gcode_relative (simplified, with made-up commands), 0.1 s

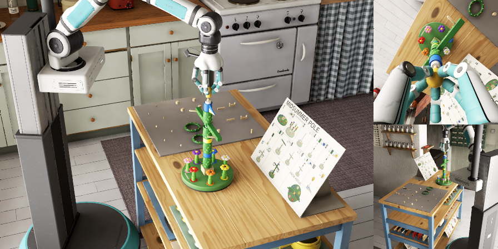R 656 -212 1198, 0 0 -100, 99 11 0, 24, tips 0 -21 146, 18 -6 146, 11 16 146, -12 16 146, -20 -7 146. Base. Camera 740 -1981 2073, -8 86 -50, 100 9 -1

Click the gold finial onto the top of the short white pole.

G91 G1 X-0.4 Y0.4 Z-1.5 A0.0 B0.0 C0.0 S8.4
